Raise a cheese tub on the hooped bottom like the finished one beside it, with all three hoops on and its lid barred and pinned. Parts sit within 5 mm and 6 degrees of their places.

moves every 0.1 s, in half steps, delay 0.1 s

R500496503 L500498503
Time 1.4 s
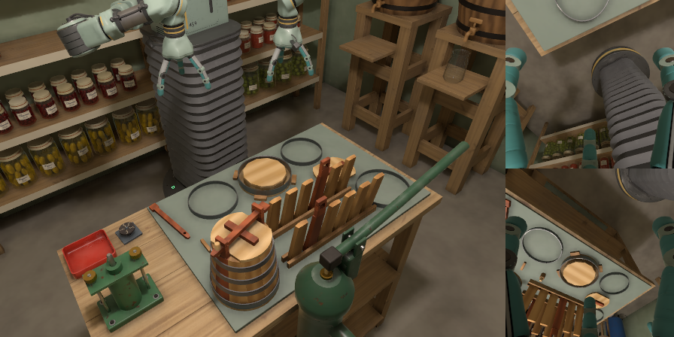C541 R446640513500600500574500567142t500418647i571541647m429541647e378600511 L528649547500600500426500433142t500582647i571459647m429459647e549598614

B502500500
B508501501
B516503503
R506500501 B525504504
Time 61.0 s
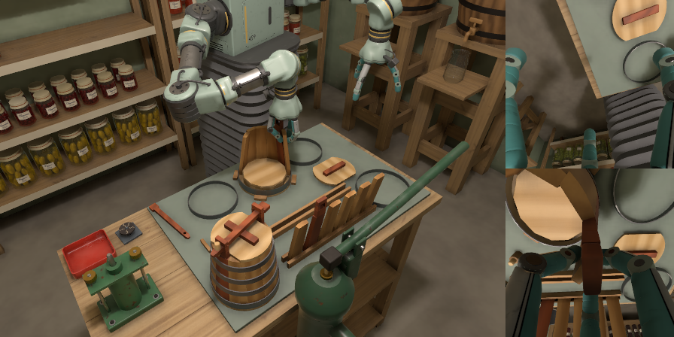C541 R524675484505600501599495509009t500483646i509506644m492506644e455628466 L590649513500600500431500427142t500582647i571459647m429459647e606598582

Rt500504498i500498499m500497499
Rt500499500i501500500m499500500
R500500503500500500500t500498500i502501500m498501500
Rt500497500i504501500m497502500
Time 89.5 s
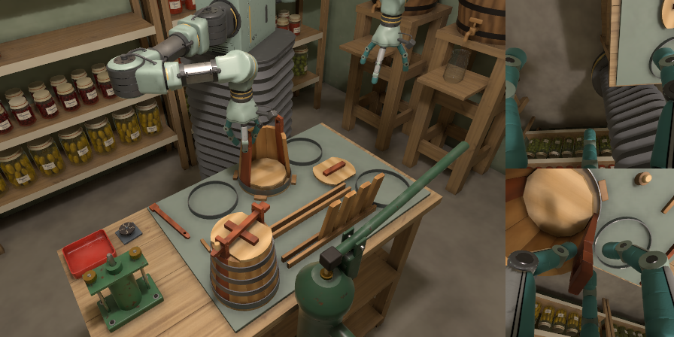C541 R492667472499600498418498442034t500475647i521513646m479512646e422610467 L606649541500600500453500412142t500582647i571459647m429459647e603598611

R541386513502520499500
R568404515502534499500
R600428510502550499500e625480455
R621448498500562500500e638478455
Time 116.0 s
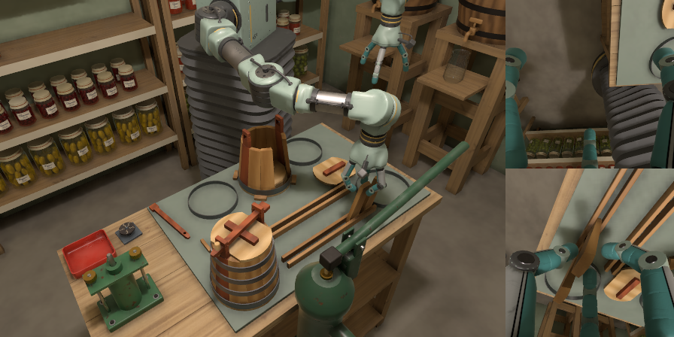C541 R571679431499600499441500581028t500478646i519511646m481511647e509620466 L606649541500600500453500412142t500582647i571459647m429459647e603598612

Rt500503499i497498499m504497498
Rt500507496i493495496m508495495
Rt500511493i489492492m513492491
hold
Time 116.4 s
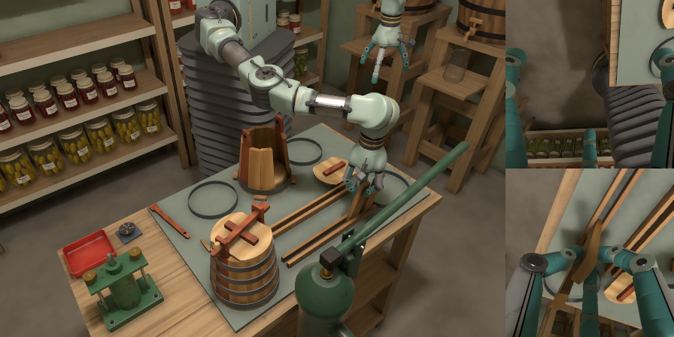C541 R571680431500600499441500581015t500484647i513508646m488508646e509621466 L606649541500600500453500412142t500582647i571459647m429459647e603598612

Rt500513494i491491494m509491494
R498496504i495491496m504491497
Rm503490498
hold
R498494504i496490496m502489497
R498486504
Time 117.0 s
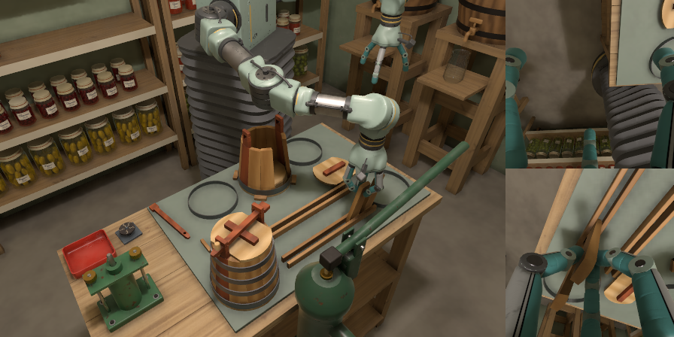C541 R571680431500600499441500581009t500484646i508508644m493507644e509621467 L606649541500600500453500412142t500582647i571459647m429459647e603598612

R497470505i497490497
R490446513499498498500
R482426522499492498500i498490497m501489497
R467424536499478498500
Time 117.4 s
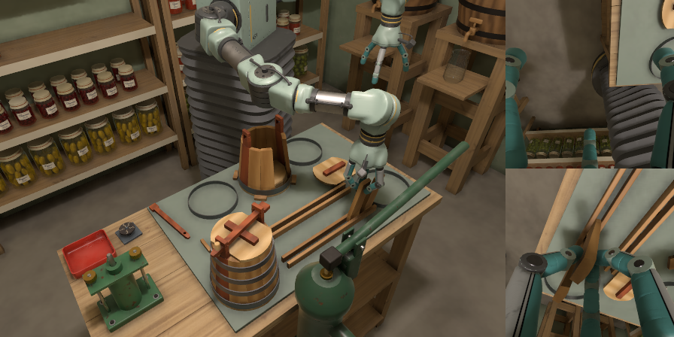C541 R571676432500600499441501580009t500483647i508507644m493507644e508619466 L606649541500600500453500412142t500582647i571459647m429459647e603598612

R458434546500460500500
R452454546500438500500t500514493i499490497m500489497
R451472541501420502500
R453484534501408502500
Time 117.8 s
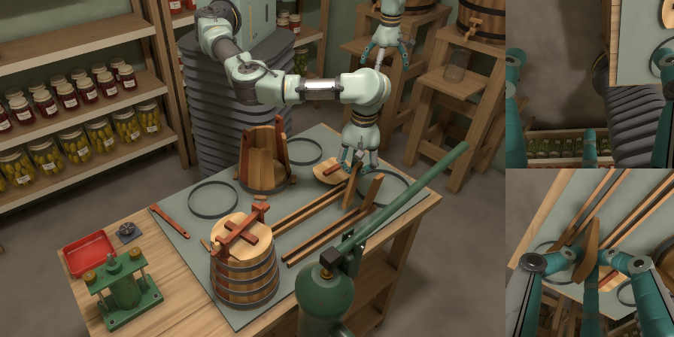C541 R565667437500600498425501566009t500483647i508507644m493506644e499615461 L606649541500600500453500412142t500582647i571459647m429459647e603598612

R458492531501400502500i500490497
R458496528501396502500
R459498525500392500500
R457498526500392500500
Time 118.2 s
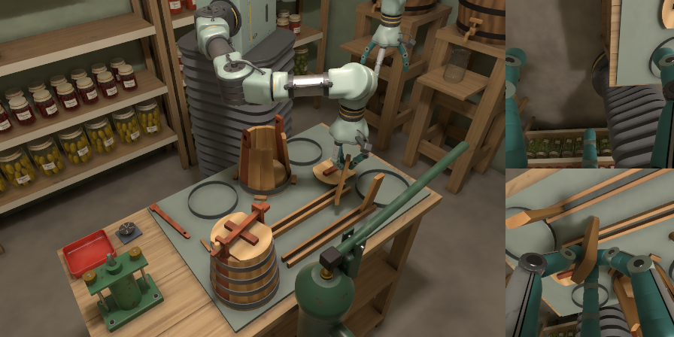C541 R558666442500600499401500514009t500483647i508506644m493506644e488612458 L606649541500600500453500412142t500582647i571459647m429459647e603598612

R457498526500390500500
R456498525498392501500
R457498524498392501500
R459498525498394501500t500515492m499490497
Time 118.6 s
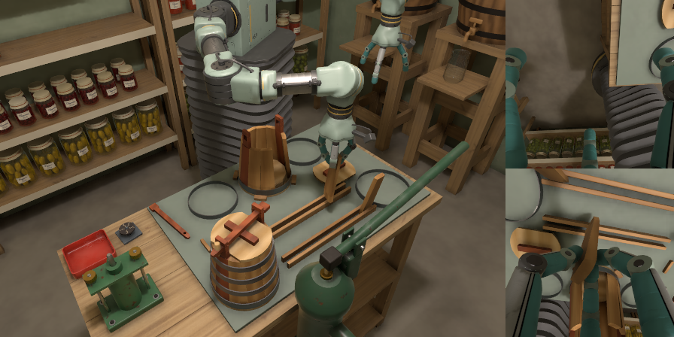C541 R552667445501600499409500458009t500483647i508506644m493506644e481610456 L606649541500600500453500412142t500582647i571459647m429459647e603598612

R459498525500394503500
R460498524500396503500
R460498524501398502500
R459500522501402502500
